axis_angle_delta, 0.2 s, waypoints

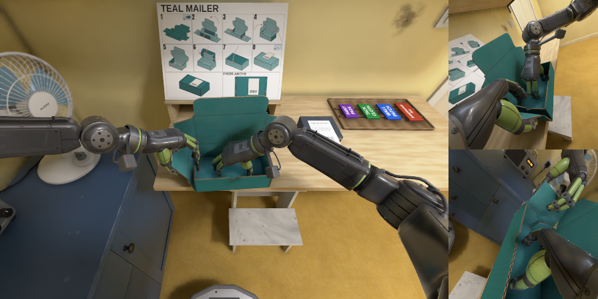R 468 -27 877, 10 2 -100, 9 100 3, 81, tips 12 -4 124, 21 91 126, 6 94 125, -10 41 64, -22 39 58. L 441 108 965, 1 -30 -95, -58 77 -25, 48, tips 23 -14 125, 24 -77 125, 6 -77 125, -10 -40 65, -21 -39 60. Base. Head 0 49. Camera 97 2 1410, 66 0 -75, 0 -100 0

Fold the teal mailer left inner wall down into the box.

right position: -0.3 0.1 -1.1; rotation: -0.74 0.59 0.32 1.2; gripper: 6.5; thumb: 0.3 1.1 0.1; index: 0.2 0.1 0.0; middle: 0.0 -0.3 0.0; ring: 0.0 0.0 -0.3; little: 0.1 0.1 -0.2
left position: 0.5 -0.1 -0.7; rotation: 0.27 -0.18 -0.95 5.3; gripper: 2.9; thumb: -0.2 -1.5 -0.1; index: 0.0 0.0 0.0; middle: 0.0 0.0 0.0; ring: 0.0 -0.1 0.2; little: 0.1 0.0 0.0
base: 0.0 0.0 0.0
